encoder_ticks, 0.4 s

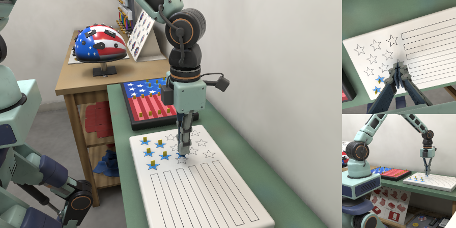R joints 17 36 -13 99 10 47 -35, 486 -229 76, 0 0 -100, 1 -100 0, 0. Torso joints 342. Base. Camera 331 -677 442, 23 84 -50, 96 -27 -1
2240,2455,1901,3169,2164,2584,1653,0,342,0,0,2048

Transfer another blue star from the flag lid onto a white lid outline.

2245,2480,1907,3172,2170,2556,1648,0,342,0,0,2048
